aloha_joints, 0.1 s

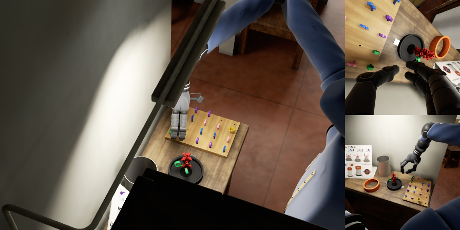R joints 110 39 -103 116 -60 27 55, 644 -31 109, -16 40 -90, -46 78 42, 14, tips 0 -19 176, 15 17 178, -15 17 178. Torso joints 597. Camera 110 1013 1655, 30 -56 -78, -87 -49 2
[1.921, 0.683, -1.794, 2.031, -1.053, 0.468, 0.960, 0.09, 0.000, -0.019, 0.176, 0.015, 0.017, 0.178, -0.015, 0.017, 0.178, 0.597]

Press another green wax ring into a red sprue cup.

[1.910, 0.770, -1.816, 2.051, -1.005, 0.456, 0.636, 0.09, 0.000, -0.019, 0.176, 0.015, 0.017, 0.178, -0.015, 0.016, 0.178, 0.597]
